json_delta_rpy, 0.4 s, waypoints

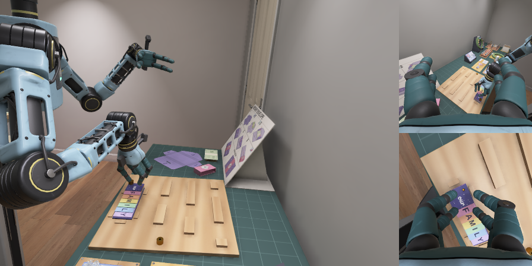R 335 -118 79, 26 22 -94, 63 -78 -1, 27, tips 19 -22 131, 19 22 131, -19 22 131, -19 -22 131. L 452 77 453, 9 -98 -16, -99 -11 8, 112, tips 19 66 131, 19 -66 131, -19 -66 131, -19 66 131. Base. Camera 152 -887 481, 45 84 -29, 89 -45 7

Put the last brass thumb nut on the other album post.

{"right": {"position": {"x": 8.8, "y": -170.6, "z": -1.1}, "rotation": {"roll": -0.5, "pitch": 0.0, "yaw": -25.4}, "index": {"index_x": 0.0, "index_y": 0.0, "index_z": -0.1}, "middle": {"middle_x": 0.0, "middle_y": -0.1, "middle_z": 0.1}, "ring": {"ring_x": 0.0, "ring_y": 0.1, "ring_z": 0.1}}, "left": {"position": {"x": -0.1, "y": -0.9, "z": 0.0}}, "base": {"forward": 0.0, "left": 0.1, "turn_left": 0.0}}
